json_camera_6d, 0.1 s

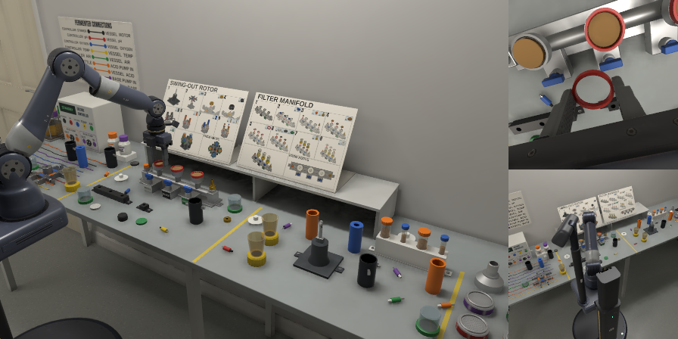R -371 -33 1710, 1 90 43, 84 22 -49, 48. Base. Camera 853, -1 -90 -43
{"arm": {"position": [-0.371, -0.033, 1.710], "rotation": [0.539, -0.362, 0.760, 0.842, 0.223, -0.491], "gripper": 0.048}, "base": [0.000, 0.000, 0.000]}

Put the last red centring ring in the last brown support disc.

{"arm": {"position": [-0.388, -0.050, 1.755], "rotation": [0.538, -0.366, 0.760, 0.843, 0.227, -0.487], "gripper": 0.038}, "base": [0.000, 0.000, 0.000]}
